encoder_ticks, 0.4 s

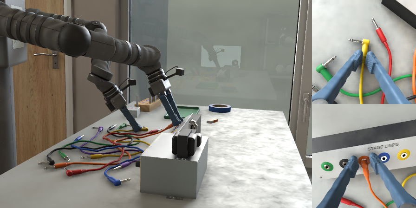R joints 77 31 -92 79 -151 85 51, 706 -222 76, 43 -17 -89, -35 -94 1, 25. L joints 84 -6 -119 82 -154 86 90, 566 -92 18, 56 10 -82, 17 -99 0, 7. Camera 477 -1558 388, 11 98 -18, 99 -11 2
2928,2404,1001,2946,331,3015,2633,25,3006,1976,692,2983,301,3024,3077,7

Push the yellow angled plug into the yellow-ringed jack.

2930,2407,1001,2954,330,3020,2635,25,3010,1977,693,2987,303,3027,3075,0
